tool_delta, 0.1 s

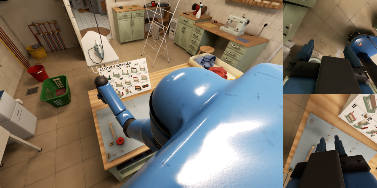R -256 669 559, -11 98 19, 42 -13 90, 30. L -623 789 -460, 0 100 0, 57 0 82, 94. Base. Head -55 47. Camera 1632, 0 73 68, 100 0 0

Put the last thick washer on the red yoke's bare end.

R517480513504496500500 L500500500 B500500500
